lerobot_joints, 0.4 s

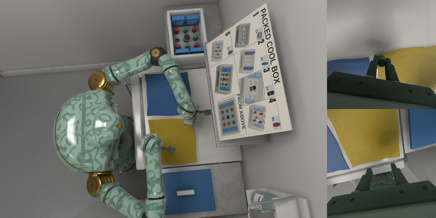R joints 140 31 -86 123 -92 112 -124, 377 -89 152, 0 0 -100, 0 -100 0, 50. L joints 124 22 -91 93 -119 103 20, 590 51 89, 25 -8 -97, -34 -94 0, 20. Torso joints 156. Base. Camera 423 -138 1277, 1 21 -98, 100 -5 0
{"right_j1.pos": 140.4, "right_j2.pos": 31.0, "right_j3.pos": -86.0, "right_j4.pos": 122.6, "right_j5.pos": -92.1, "right_j6.pos": 112.3, "right_j7.pos": -123.5, "right_grip.pos": 45, "left_j1.pos": 123.8, "left_j2.pos": 22.0, "left_j3.pos": -90.8, "left_j4.pos": 93.2, "left_j5.pos": -119.4, "left_j6.pos": 102.7, "left_j7.pos": 20.1, "left_grip.pos": 18, "t1.pos": 155.7, "forward.pos": 0.0, "left.pos": 0.0, "turn_left.pos": 0.0}

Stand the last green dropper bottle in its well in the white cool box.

{"right_j1.pos": 140.4, "right_j2.pos": 31.0, "right_j3.pos": -86.0, "right_j4.pos": 122.6, "right_j5.pos": -92.1, "right_j6.pos": 112.3, "right_j7.pos": -123.5, "right_grip.pos": 45, "left_j1.pos": 129.9, "left_j2.pos": 32.3, "left_j3.pos": -89.3, "left_j4.pos": 103.4, "left_j5.pos": -117.1, "left_j6.pos": 109.4, "left_j7.pos": 23.6, "left_grip.pos": 0, "t1.pos": 155.7, "forward.pos": 0.1, "left.pos": 0.1, "turn_left.pos": 0.0}
